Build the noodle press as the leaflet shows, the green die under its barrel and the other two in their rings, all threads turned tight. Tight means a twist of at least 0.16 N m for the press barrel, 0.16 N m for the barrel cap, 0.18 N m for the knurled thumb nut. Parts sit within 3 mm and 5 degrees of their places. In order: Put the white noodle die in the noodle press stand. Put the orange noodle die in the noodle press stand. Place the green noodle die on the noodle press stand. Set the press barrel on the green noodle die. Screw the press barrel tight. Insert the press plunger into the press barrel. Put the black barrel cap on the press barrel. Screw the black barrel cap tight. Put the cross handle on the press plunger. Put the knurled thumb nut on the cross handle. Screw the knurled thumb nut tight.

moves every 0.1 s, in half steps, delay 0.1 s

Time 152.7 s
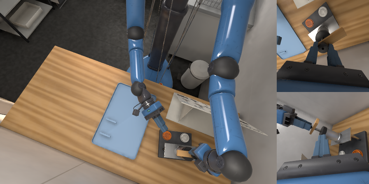C570 R545667259553508416449583476000e509657386 L568660238500600501540501409029e585615314

R532482465503502490500 L501508502500616500500
R516488480 L501508502500616500500
R507496491 L501508502500614500500
L501508502500614500500
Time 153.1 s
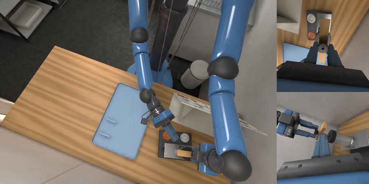C570 R552663252553507415454586478000e511653381 L568660238500600500456501410029e585616314

L500508500500616500500
L502508499501612502500
R499500498 L502508499501596502500
L500508500500574500500
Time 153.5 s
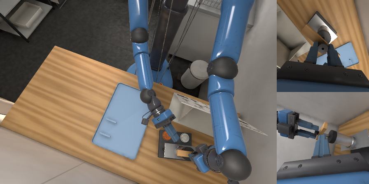C570 R552663252553507415454586478000e511653381 L568660238500600500404500473029e585616314

L500508500500542500500
L500508500501516502500
hold
hold
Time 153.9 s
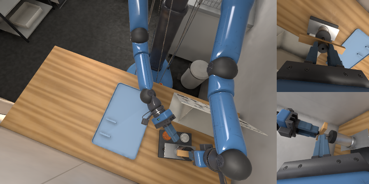C570 R552663252553507415454586478000e511653381 L568660238500600500400500499029e585617314

L500508500500500500500
hold
hold
R499502496
hold
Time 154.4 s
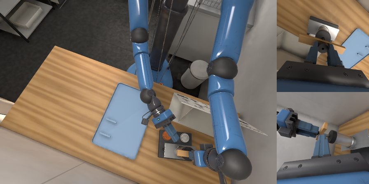C570 R552663252553507415454586478000e511653381 L568660238500600500400500499029e585617314

hold
hold
L499500498
hold
hold
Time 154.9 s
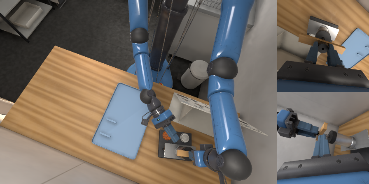C570 R552663252553507415454586478000e511653381 L568660238500600500400500499029e585616314

hold
hold
L500498500
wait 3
R506500494 L500500500500500500511
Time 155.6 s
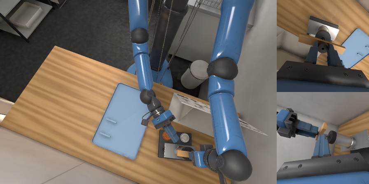C570 R552663252553507415454586478000e511653381 L568660238500600500400500499029e585616314

R511500483 L501500502500494500500
R515500476 L501502502500466500500
R517502475 L501506502500434500500
R514502480502500499500 L500504500500408500500
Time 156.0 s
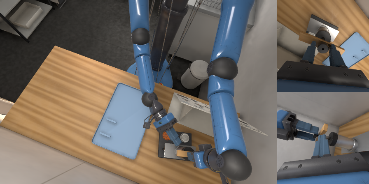C570 R555664247553507415454586478000e513648375 L568661238500600500404500474040e585617315

R511500483 L500500500500392500500
R507498489 L501498502500388500500
R503500497 L501498502500386500500
L500498500500386500500
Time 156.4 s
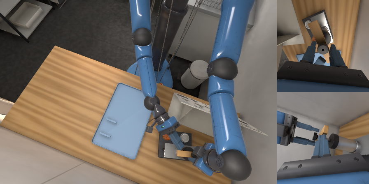C570 R556664244553507415455587479000e514645372 L568661238500600500456500410040e585617315

R500500500 L500496500500386500500
L500496500500386500500
L500498500500386500500
L500498500500386500500
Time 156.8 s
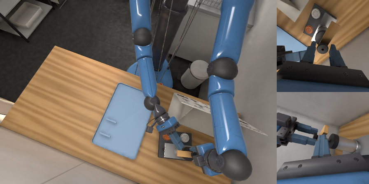C570 R556664244553507415455587479000e514644372 L568661238500600500540500409040e585617314

L498498501501386502500
L498498501501386502500
L500498500502386499500
L501498502502386499500
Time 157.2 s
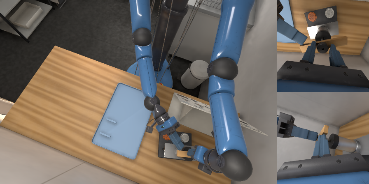C570 R556664244553507415455587479000e514644372 L568660237500600500596500473040e585616314

L501498502500386500500
L501500502500386500500
L500500500500386500500
L500500500500386500500
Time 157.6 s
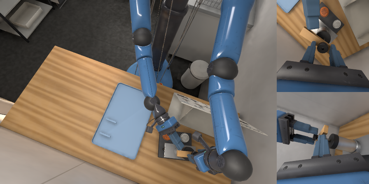C570 R556664244553507415455587479000e514645372 L568660238500600500583500556040e585616314

L500498500500386500500
L500498500502386499500
L500500500502386499500
L501500502500386500500
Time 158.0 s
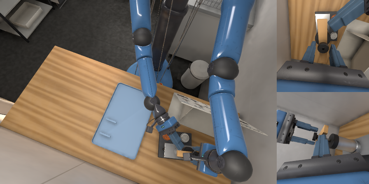C570 R556664244553507415455587479000e514645372 L568660237500600501510499599040e585615314

L501500502500386500500
L500500500500386500500
L500498500500390500500
L501498502500406500500
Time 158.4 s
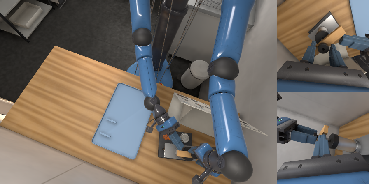C570 R556664244553507415455587479000e514645372 L568660237499600500431499572040e586616314

L501500502500426500460
L500500500500458500500
hold
hold
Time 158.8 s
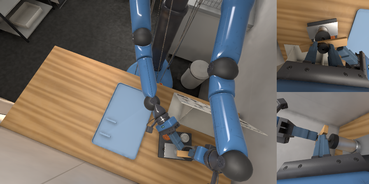C570 R556664244553507415455587479000e514645372 L568660237499600500410499544028e586616314

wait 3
L501502502
L501504502500506500500
L500504500500534500500
L500504500500566500500
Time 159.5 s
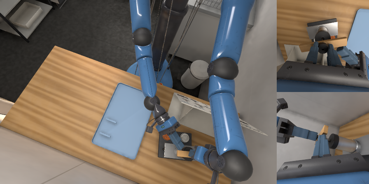C570 R556664244553507415455587479000e514644372 L568660238499600500413499549028e586616314

L500504500500592500500
L500504500500608500500
L500504500500614500500
L500504500498616501500
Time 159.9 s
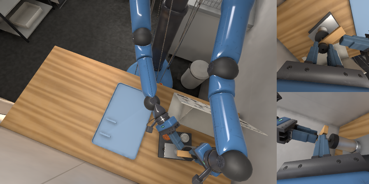C570 R556664244553507415455587479000e514645372 L568660238500600500467499594028e585616314

L500504500498616501500
L500504500500614500500
L500504500500614500500
L500504500500616500500
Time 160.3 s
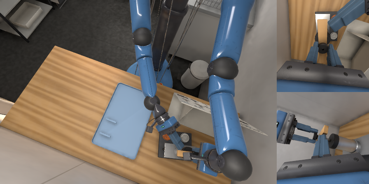C570 R556664244553507415455587479000e514645372 L568661238500600500551500586028e585616314

L500504500500616500500
L500504500500616500500
L500504500499616503500
L500504500501616502500
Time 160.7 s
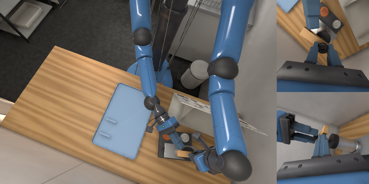C570 R556664244553507415455587479000e514645372 L568661238500600500599500516028e586616314

L500504500500616500500
L498504501500616500500
L498504501500614500500
L498504501500616500500
